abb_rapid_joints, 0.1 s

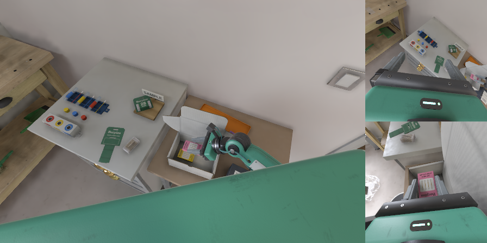R joints -10 33 -25 118 -131 47 -31, 420 -118 149, 41 66 -63, 84 -54 -2, 47. L joints -18 49 53 138 -108 86 13, 417 480 506, 76 -11 -64, -7 -99 9, 110. Torso joints 881. Base. Head -11 57. Camera 121 -12 838, 53 -11 -84, -20 -98 0
T_ROB_R: MoveAbsJ [-10.4,33.3,-25.3,118.3,-130.9,46.8,-31.3], vmax, fine, tool0;
T_ROB_R: g_MoveTo 46.6;
T_ROB_L: MoveAbsJ [-18.0,48.8,52.6,138.0,-108.3,86.4,13.3], vmax, fine, tool0;
T_ROB_L: g_MoveTo 110.0;
Set_torso [880.6];
Set_base [0.0,0.0,0.0];
Set_head [-11.5,57.4];

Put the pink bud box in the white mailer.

T_ROB_R: MoveAbsJ [-8.3,31.6,-26.8,116.6,-132.5,47.7,-31.7], vmax, fine, tool0;
T_ROB_R: g_MoveTo 44.9;
T_ROB_L: MoveAbsJ [-18.1,48.6,52.8,138.1,-108.2,86.5,13.2], vmax, fine, tool0;
Set_base [0.0,0.1,0.0];
Set_head [-11.4,57.3];
